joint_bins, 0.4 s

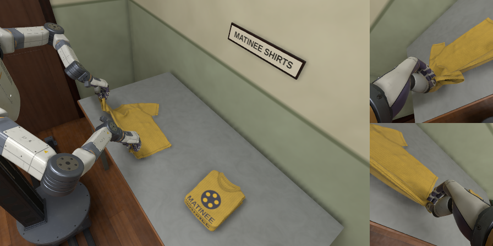R joints 64 52 -97 107 28 -50 71, 531 -202 104, -1 0 -100, 99 16 -1, 2, tips 17 41 122, 21 57 125, 4 57 125, -12 54 121, -28 56 109. L joints 71 42 -96 123 33 -85 96, 475 129 189, -3 -1 -100, -99 -17 4, 0, tips 16 -42 123, 21 -57 125, 4 -56 125, -13 -52 122, -27 -54 109. Torso joints 825. Base. Camera 391 -936 1026, 36 60 -71, 89 -44 8

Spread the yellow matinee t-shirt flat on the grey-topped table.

111 131 123 131 114 130 137 1 128 128 128 128 128 128 128 128 128 128 128 128 128 128 128 109 125 119 134 110 125 142 0 129 127 128 128 128 128 128 128 128 128 128 128 128 128 128 128 128 128 128
